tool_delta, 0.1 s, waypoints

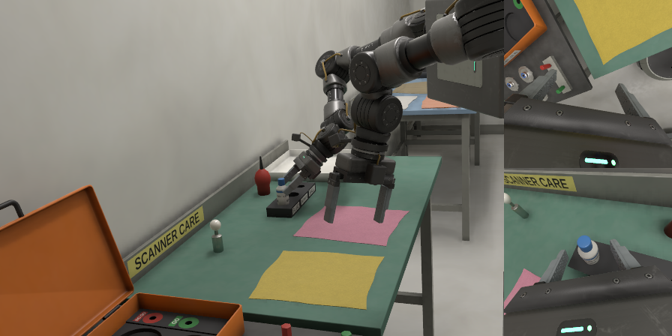R 46 542 1717, -77 63 -10, -12 0 99, 79. L 160 414 1077, -26 97 -5, 87 25 42, 110. Base. Camera 625, -3 27 96, 99 10 0

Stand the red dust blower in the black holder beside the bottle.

R509503479500499499512 L500501500 B499500500
